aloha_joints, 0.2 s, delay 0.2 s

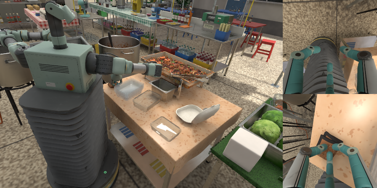R joints 64 51 -87 133 -160 88 31, 423 -165 731, 37 20 -91, -80 -43 -42, 16, tips 0 -16 147, 14 8 146, -14 7 147. L joints 98 60 -97 123 -112 98 14, 401 256 859, -2 -13 -99, 95 -31 3, 59, tips 0 39 147, 32 -18 147, -32 -18 147. Torso joints 252. Camera -740 -488 1449, 82 7 -56, 12 -99 5
[1.717, 1.050, -1.695, 2.147, -1.960, 1.711, 0.240, 0.42, 0.000, 0.039, 0.147, 0.032, -0.018, 0.147, -0.032, -0.018, 0.147, 1.114, 0.896, -1.519, 2.326, -2.798, 1.534, 0.539, 0.11, 0.000, -0.016, 0.147, 0.014, 0.008, 0.146, -0.014, 0.007, 0.147, 0.252]

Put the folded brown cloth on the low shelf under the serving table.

[1.504, 1.012, -1.587, 1.984, -1.725, 1.433, 0.042, 0.46, 0.000, 0.041, 0.147, 0.035, -0.020, 0.146, -0.035, -0.020, 0.147, 1.100, 0.893, -1.520, 2.322, -2.809, 1.491, 0.518, 0.12, 0.000, -0.016, 0.147, 0.014, 0.009, 0.147, -0.014, 0.008, 0.147, 0.252]
